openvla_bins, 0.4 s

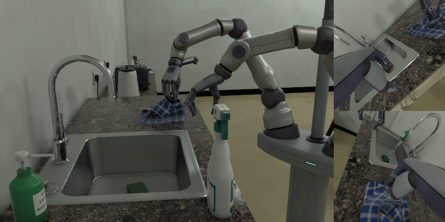R 31 -55 1519, 4 96 28, -43 27 -86, 0, tips 17 35 136, 22 50 136, 6 51 137, -12 52 134. L 136 1 1230, 3 96 29, 99 1 -14, 52, tips 17 -17 137, 26 -85 138, 5 -86 138, -15 -86 134. Camera 1387, -3 -96 -28

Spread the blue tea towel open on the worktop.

126 104 140 128 142 132 0 128 128 128 128 128 128 128 128 128 128 128 128 128 128 128 128 128 128 126 128 128 128 128 128 128 128 128 128 128 128 128
